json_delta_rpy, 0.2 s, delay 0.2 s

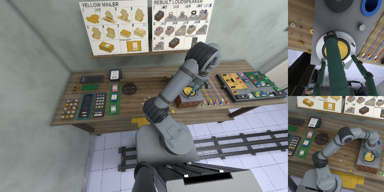R 421 -258 963, 0 0 -100, 86 -52 0, 120. Base. Camera 8 162 1612, 52 -5 -85, -10 -100 0

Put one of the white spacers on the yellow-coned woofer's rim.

{"arm": {"position": {"x": -0.7, "y": 3.2, "z": 19.2}, "rotation": {"roll": 0.0, "pitch": 0.0, "yaw": -0.3}}}
